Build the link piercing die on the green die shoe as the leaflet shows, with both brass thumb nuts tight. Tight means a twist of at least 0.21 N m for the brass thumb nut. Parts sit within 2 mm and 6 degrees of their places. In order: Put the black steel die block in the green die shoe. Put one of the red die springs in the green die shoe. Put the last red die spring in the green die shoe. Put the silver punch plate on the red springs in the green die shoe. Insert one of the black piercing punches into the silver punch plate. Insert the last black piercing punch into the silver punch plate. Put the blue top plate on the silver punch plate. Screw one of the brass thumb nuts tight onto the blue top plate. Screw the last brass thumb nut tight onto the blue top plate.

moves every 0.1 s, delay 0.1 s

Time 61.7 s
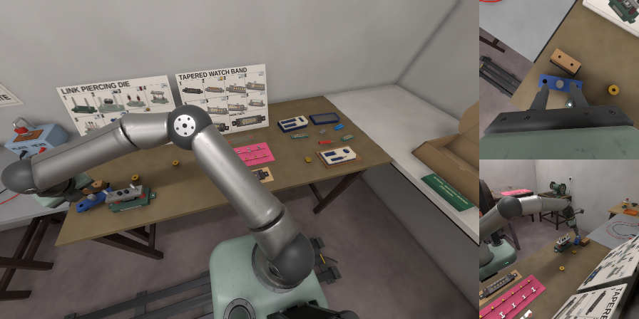C551 R361625311465590526559500580041e468557318

R497517503
R496520503
R496518502
R497515502
R498512502
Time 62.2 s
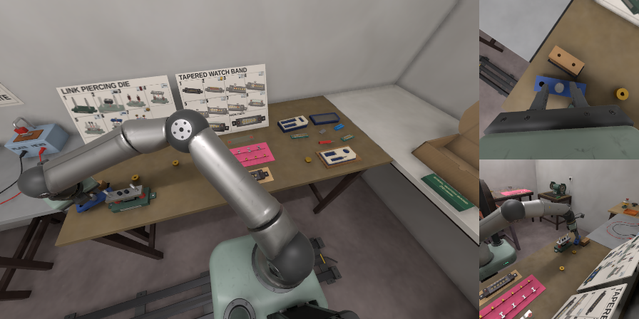C551 R359634313465590526559500580041e465561319

hold
R500502500
hold
R500500500500500500460
R500500500500500500460
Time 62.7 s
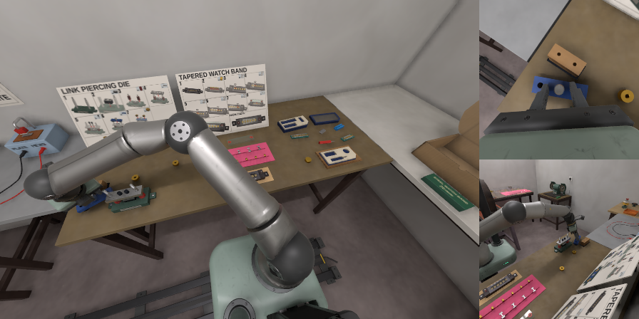C551 R359636313464590526559500580024e465562319

R500500500500500500460
hold
R501495500
R502486499
R503479497
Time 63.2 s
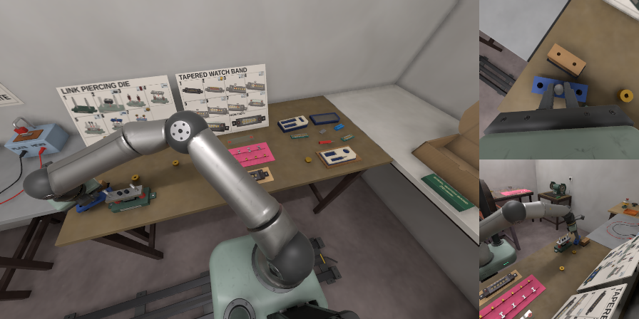C551 R359634313465590526559500580019e466560319

R504477497e506492500
R503483498
hold
hold
hold
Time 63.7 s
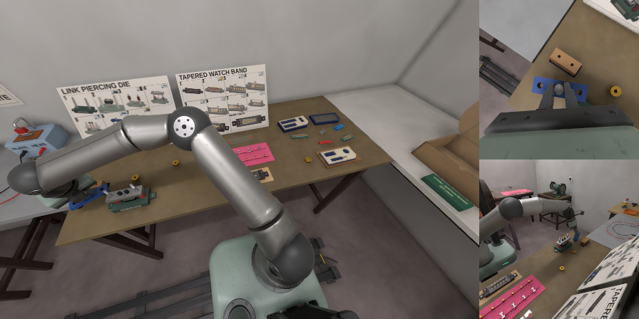C551 R360628312465590526559500580019e467558319

hold
R502491506
R505484513500501500500
R512475515500505500500
R519470512500509500500
R527467504500513500500
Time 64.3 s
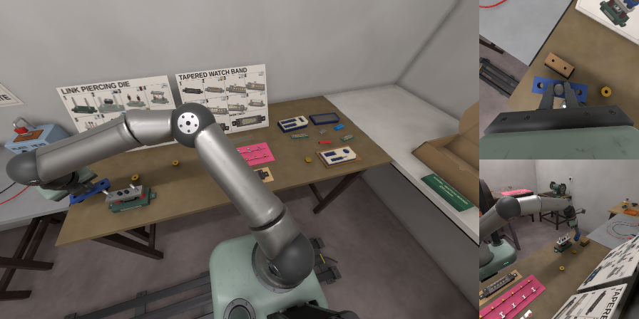C551 R364620317466590528563500577019e473553319

R531470496500515499500
R532474490500515499500
R531478488500515500500e518479488
R527484489500513500500e515483489
R521490491501511500500e511486490
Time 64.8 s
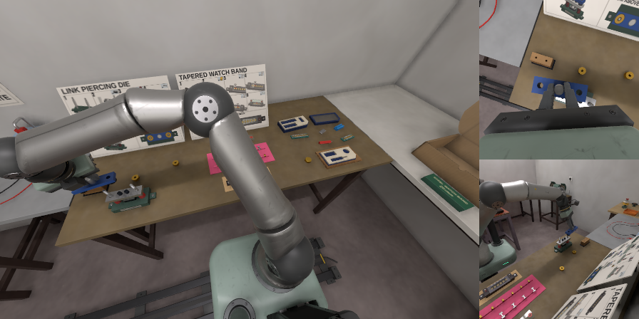C551 R380606314475590535582500557019e483540313

R513499495501507500500e506492494
R506505498500503500500
R502505500
hold
hold
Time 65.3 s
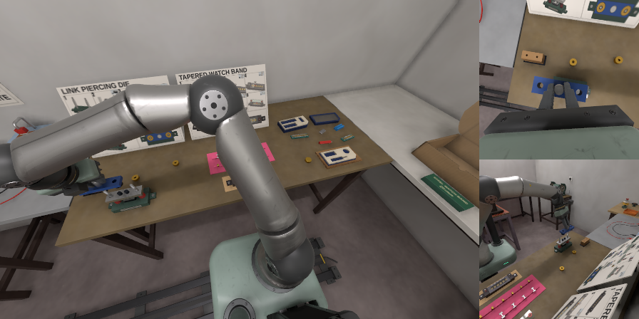C551 R385607312478590538587500550019e485538311

hold
hold
R509500502500501500500
R517501505
R518503505
R513506503
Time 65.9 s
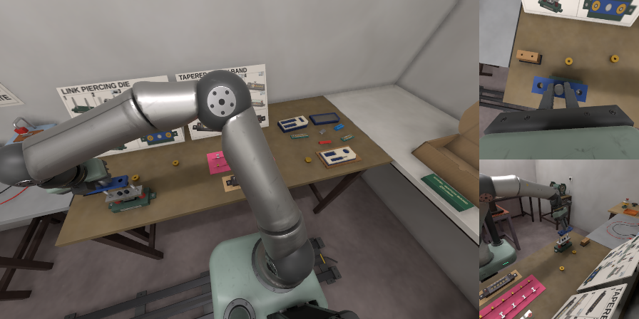C551 R391608314478590538587500549019e489536311

R507508501
R502509500
R500511500
R500512500
R500512499
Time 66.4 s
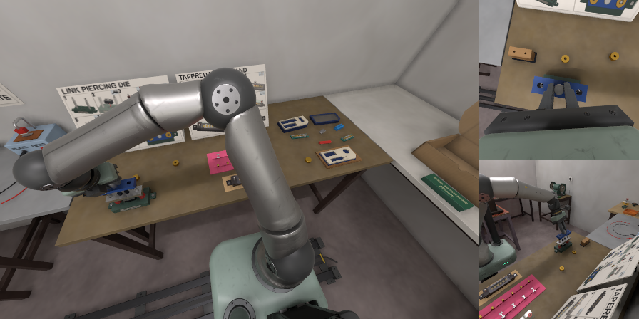C551 R392614314479590538587500549019e490536312

R500512500
R500512500
R501510500
R501505500
hold
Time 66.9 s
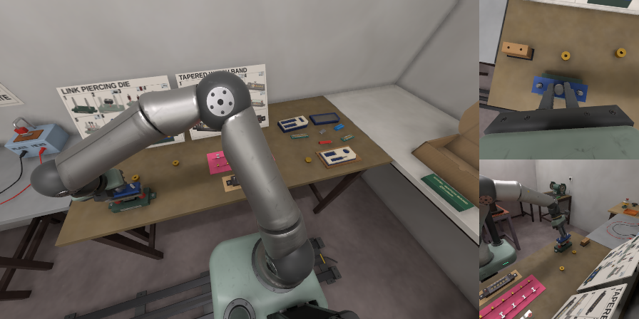C551 R392620314478590538587500549019e488538313

hold
R500501500500500500514
R500501500500500500509
hold
hold
R500498500
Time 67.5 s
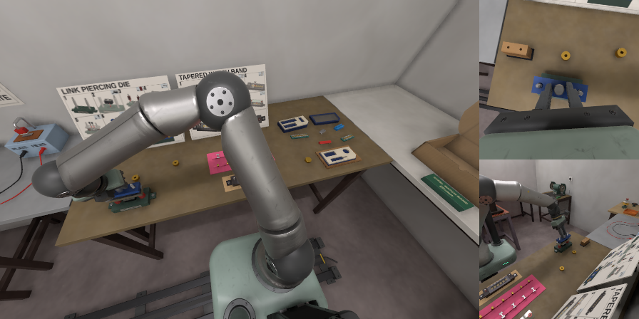C551 R392620314478590538587500549028e488538313

R501489498
R502480497500500500522e506495497
R501476501498500498500e506498501
R499479508494500497500e503504507
R495495520489500494500
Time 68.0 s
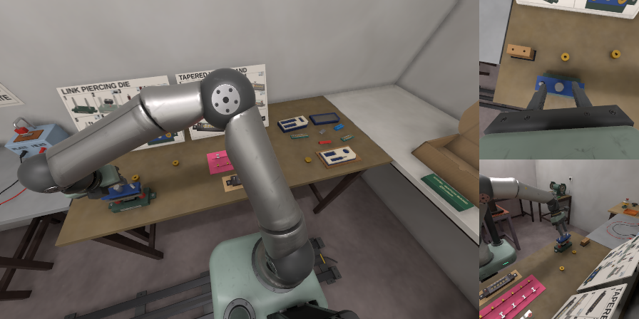C551 R393612314480591536587500549050e490537314

R492514531486500492500
R489526535484500491500
R490530534484500491500
R491532531486500492500
R493529525489500494500
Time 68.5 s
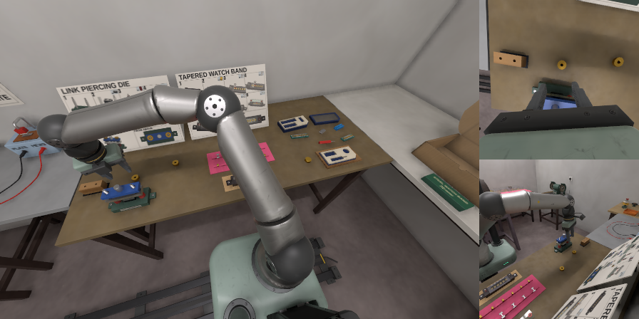C551 R388621331495599509587500549050e480556329

R495524515493500496500
R498520508497500498500
R499511502
R500503500
hold
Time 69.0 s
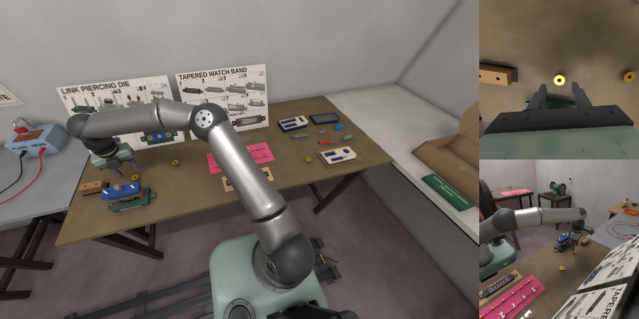C551 R386632337500600500587500549050e476564332

hold
hold
R500508500
R500517500e499509506
R500521501
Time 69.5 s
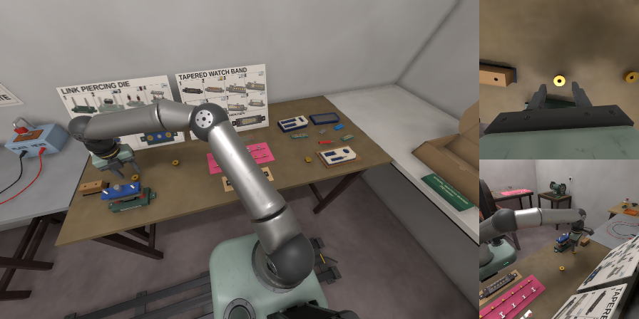C551 R386635337500600500587500549050e476566333

R500519500
R501515500
R500511500
R500506500
hold
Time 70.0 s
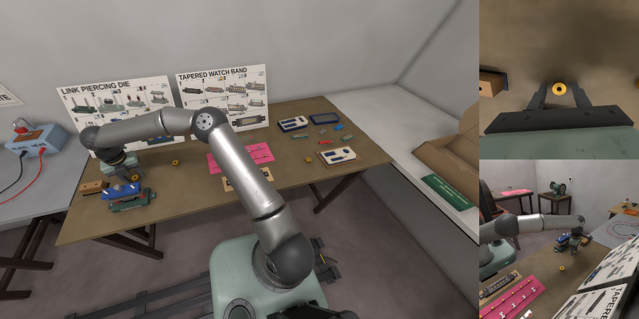C551 R386643337500600500587500549050e476569334

hold
R500500500500500500460
R500500500500500500460
R500500500500500500461
hold
R500498500
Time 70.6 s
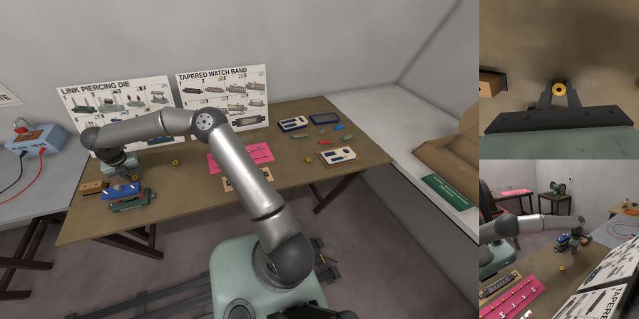C551 R386643337500600500587500549026e476569334

R500491500
R500483500
R500480500
R500482500
R500489500
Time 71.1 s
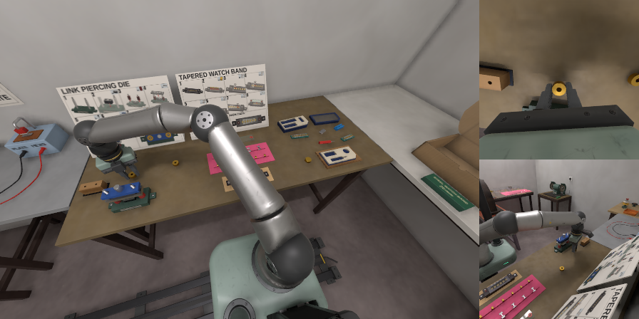C551 R386635337500600500587500549026e476565333

R500496500
hold
hold
R501489499500499500500
R502477497500497500500
R506468493500492500500
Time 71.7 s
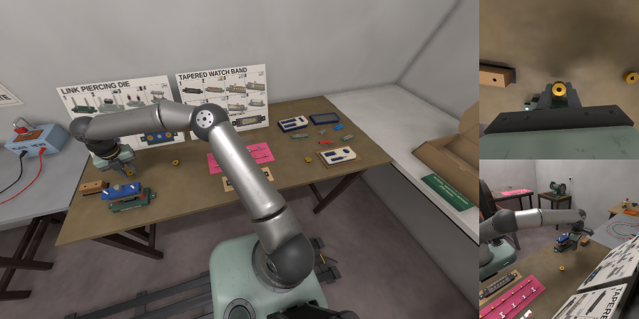C551 R387631337500600500586500550026e477563331

R509466489500487500500e510486497
R512471485500484500500
R513480484500483499500
R513486483500483499500
R512489483500483500500
